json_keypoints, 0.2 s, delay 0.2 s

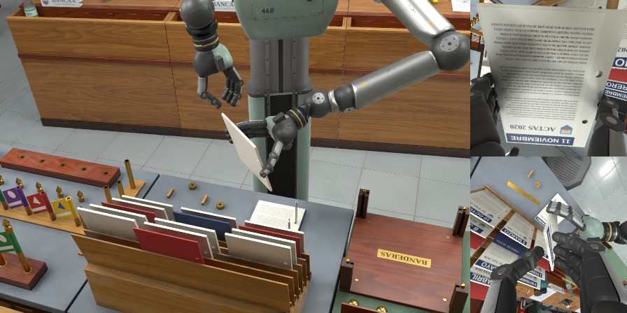R 436 -195 454, 6 17 -98, -45 88 12, 13, tips 0 -16 144, 23 14 146, 0 15 147, -23 15 146. L 460 -144 298, 43 -85 -31, 87 48 -13, 126, tips 0 82 141, 23 -83 141, 0 -82 141, -23 -82 142. Base. Camera 1560 -166 1165, -78 -1 -62, 4 100 -6
{"right": {"points": [429.0, -215.1, 572.1, 443.9, -209.3, 452.0, 428.8, -179.9, 456.1], "thumb": [0.0, -16.1, 144.1], "index": [23.0, 14.3, 146.3], "middle": [0.0, 14.8, 146.7], "ring": [-23.0, 14.6, 146.3]}, "left": {"points": [409.0, -42.2, 335.5, 523.7, -108.8, 289.2, 397.1, -179.4, 307.4], "thumb": [0.0, 81.5, 141.2], "index": [23.0, -82.8, 141.1], "middle": [0.0, -82.3, 141.5], "ring": [-23.0, -81.7, 141.6]}, "base": [0.0, 0.0, 0.000]}

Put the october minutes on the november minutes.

{"right": {"points": [457.0, -281.8, 508.5, 484.9, -291.8, 390.4, 457.2, -260.6, 388.6], "thumb": [0.0, -20.2, 144.6], "index": [23.0, 18.0, 146.3], "middle": [0.0, 19.3, 146.8], "ring": [-23.0, 18.7, 146.3]}, "left": {"points": [414.2, -49.8, 317.8, 513.7, -76.1, 222.2, 408.3, -173.2, 250.8], "thumb": [0.0, 63.8, 148.1], "index": [23.0, -73.0, 145.2], "middle": [0.0, -72.5, 145.6], "ring": [-23.0, -73.0, 145.4]}, "base": [-0.1, 0.1, 0.000]}
